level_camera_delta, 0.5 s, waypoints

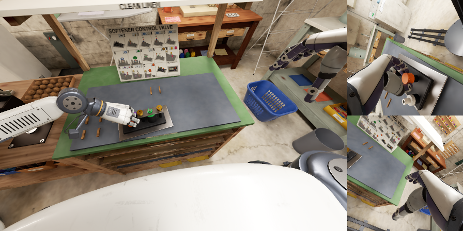R 293 194 231, 0 100 0, -19 0 98, 96, tips 15 -12 123, 21 106 124, 4 106 125, -13 107 122, -28 104 102. L -201 464 265, 7 94 33, -98 0 20, 27, tips 15 -24 124, 23 -67 125, 7 -66 125, -10 -40 66, -21 -39 59. Base. Head -11 57. Camera 1388, 0 84 55, 100 0 0

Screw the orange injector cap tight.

R500500500 L498501500500595499482t503469489i498516495m499516494r500500495l501499495 B500500500 E501500
